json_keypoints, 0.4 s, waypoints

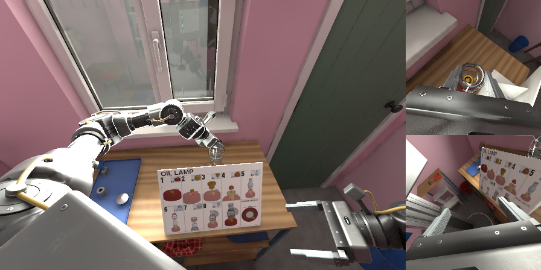R 348 -91 1136, -26 81 -53, 96 15 -24, 110. L 613 233 1039, 57 -32 -76, -49 -87 0, 51. Base. Camera 123 40 1576, 64 35 -68, 48 -88 0
{"right": {"points": [378.9, -188.0, 1199.4, 285.7, -100.3, 1151.9, 410.4, -81.1, 1120.6]}, "left": {"points": [544.7, 271.3, 1129.7, 595.9, 202.2, 1038.8, 630.6, 264.1, 1039.0]}, "base": [0.0, 0.0, 0.000]}

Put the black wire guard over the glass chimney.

{"right": {"points": [378.7, -187.7, 1199.6, 285.5, -100.1, 1152.1, 410.2, -80.9, 1120.7]}, "left": {"points": [544.4, 271.2, 1069.6, 598.3, 206.5, 978.8, 628.1, 259.8, 979.1]}, "base": [0.0, 0.1, 0.000]}
